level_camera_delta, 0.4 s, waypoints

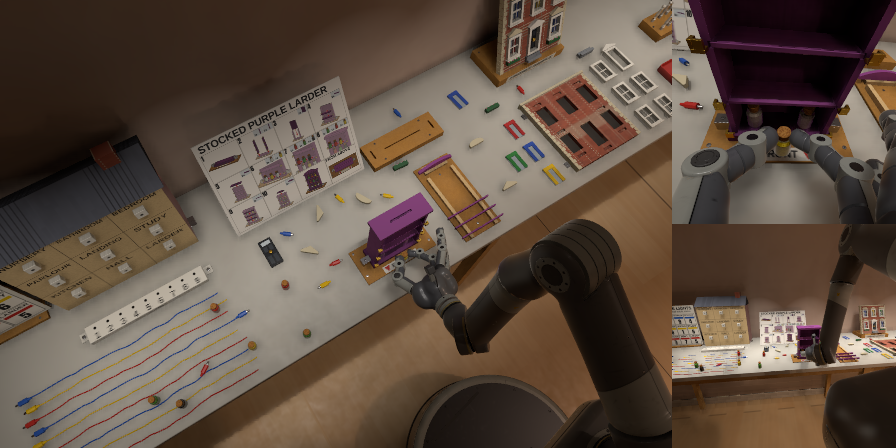R 191 1233 417, -40 47 79, 88 -4 47, 11, tips 0 -18 176, 30 106 171, 0 16 178, -30 106 171. Base. Camera 1300, 0 92 39, 100 0 0

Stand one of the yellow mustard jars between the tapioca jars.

R484502524500500500489t500504499i500500500m500494498r500500500 B500500500
